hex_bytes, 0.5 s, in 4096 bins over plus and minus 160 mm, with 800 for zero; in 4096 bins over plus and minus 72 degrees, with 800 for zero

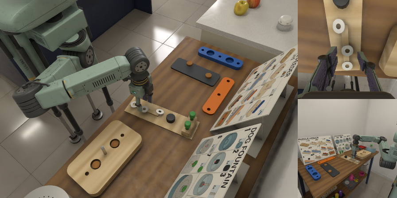R -81 775 566, 0 100 0, -52 0 -85, 48. Base. Camera 1689, -6 80 60, 100 8 0

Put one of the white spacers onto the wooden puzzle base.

7EF7F6963800800800992800800800
